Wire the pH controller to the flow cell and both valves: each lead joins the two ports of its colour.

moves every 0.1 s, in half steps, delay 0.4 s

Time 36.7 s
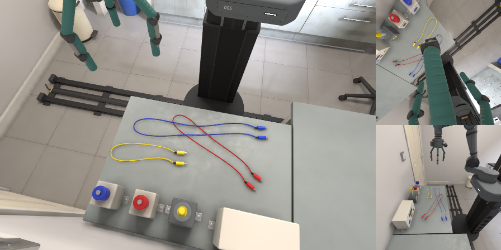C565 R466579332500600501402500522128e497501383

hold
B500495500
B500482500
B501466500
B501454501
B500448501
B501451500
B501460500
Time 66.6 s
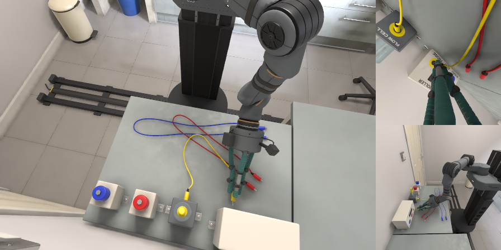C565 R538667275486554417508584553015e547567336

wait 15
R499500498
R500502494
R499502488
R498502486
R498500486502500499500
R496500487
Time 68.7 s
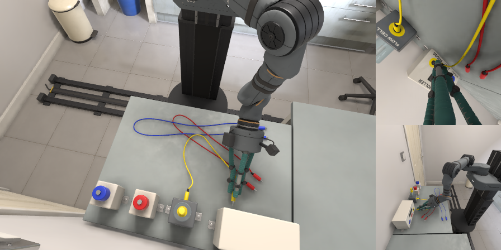C565 R538667275486554417509584553015e547567336

R498500484
R498500484
R498500484
R497498482
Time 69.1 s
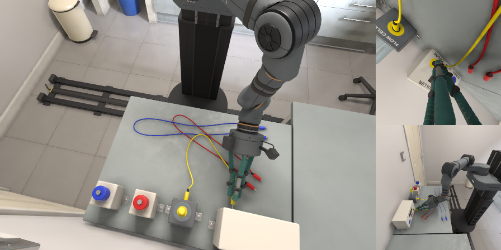C565 R537667272486555417509584554015e545567335

R494498477
R493496475
R492494471
R490494465
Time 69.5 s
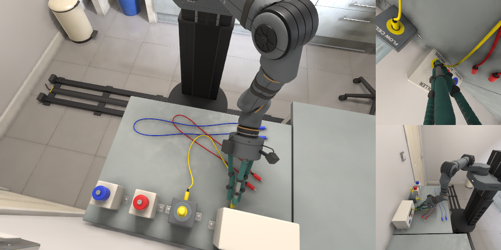C565 R537667269486555418509583554015e543567333

R490494463
R491494467
hold
R495496481
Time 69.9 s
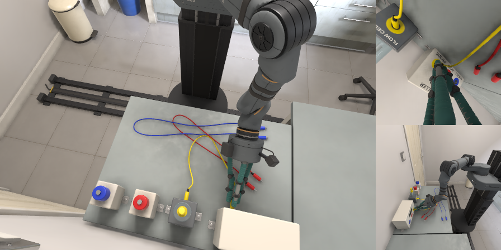C565 R536667268487557419509582556015e542566332

R499498490
R501500498
R503500503
R504500505
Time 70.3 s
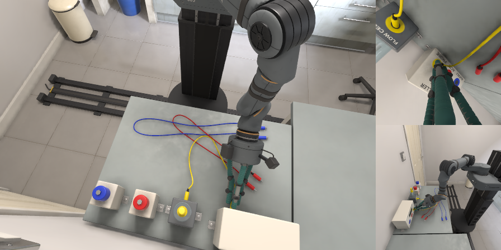C565 R536667267487557419509582557015e541566332

hold
hold
hold
hold
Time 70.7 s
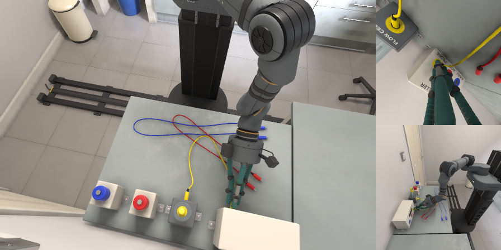C565 R536667267486555417509584554015e543567333

hold
hold
R504500505
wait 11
R500500500500500500500
hold
hold
hold
R503500503500500500511
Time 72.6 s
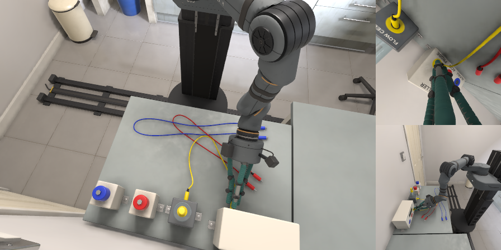C565 R536667267486554417509584554015e543568333

R504500505500498500500
hold
R499496502
R501476512
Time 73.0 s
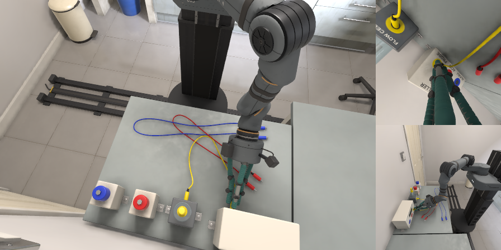C565 R536667267486554417509584554017e543567333

R505456524500496500500
R509462526500484500500
R508484523500472500500
R507500517500464500500
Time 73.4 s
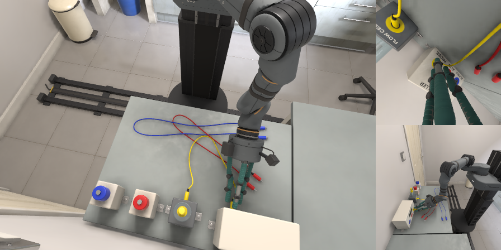C565 R537665269486554417509584554026e543565334

R508508514500462500500
R511510516500462500500
R513510517500462500500
R511508516500462500500
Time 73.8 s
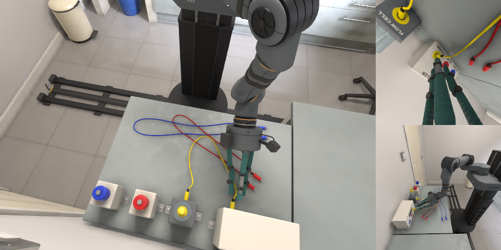C565 R539660274502555416499584555026e538560335

R508508514500462500500
R509510516500460500500
R509510518500460500500
R509512518500462500500
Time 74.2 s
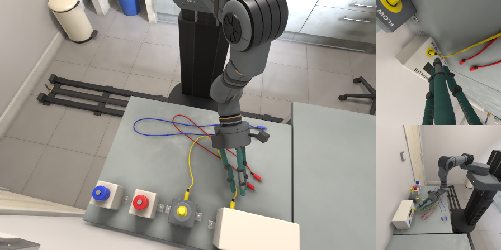C565 R541662278524555420484584552026e525562333

R509516518500464500500
R510520520500464500500
R510522522500466500500
R507520519500474500500
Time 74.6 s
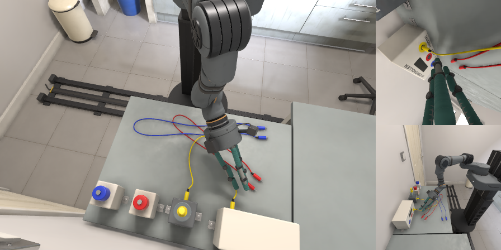C565 R544664282545554429470584546026e511564330

R504518515502482501500
R502510508502490501500
R501502502500496500500
hold
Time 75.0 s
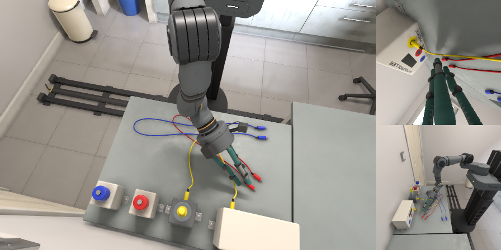C565 R546668286560554441461584537026e501569329

hold
R518510489500498500500
R531520479500496500500
R530528479500496500500
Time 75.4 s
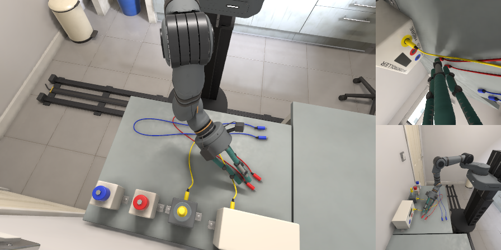C565 R546669287563554444459584536026e499569329

R517528487
R507518494
R502508499500500500474
hold
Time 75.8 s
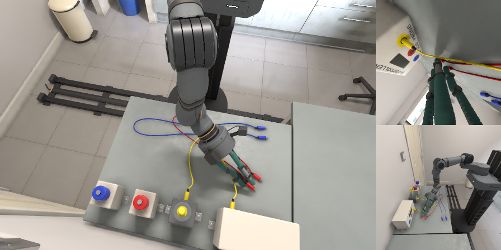C565 R551673284564554446458584535026e502573328

hold
R497504497
hold
hold
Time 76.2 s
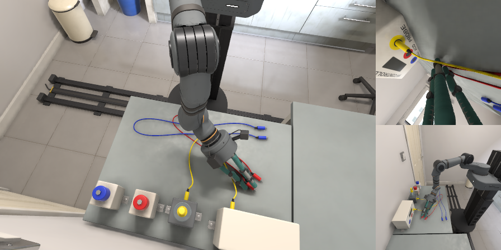C565 R552675284565554446459584535019e503576328

hold
hold
hold
hold
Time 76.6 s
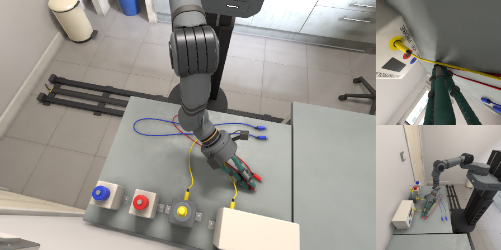C565 R552676284565554446459584535015e503576328

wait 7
R498476499501506502500
R494448500501512502500
R476428505500520500500
R453428511499528498500
R426452517499534498500
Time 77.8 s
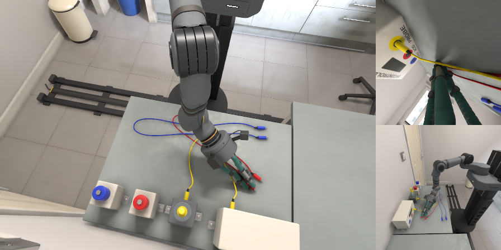C565 R552675283564554446459584535015e503574328

R405478518499536498500
R395494519499536498500
R392498522500536500500
R392498524498536501500
